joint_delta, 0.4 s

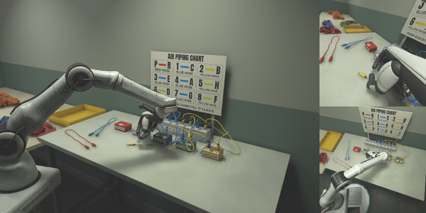R joints 55 44 74 -105 -99 125, 522 -357 53, -12 42 -90, 91 40 6, 9, tips 24 45 155, 25 89 157, 9 62 105, -14 57 94, -31 55 84. Torso joints 471. Base. Camera -599 -744 596, 93 22 -30, 24 -97 1

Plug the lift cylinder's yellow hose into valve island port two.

R500523494483512540500t501500500i500500500m500500500r500500500l501500500 B500500500
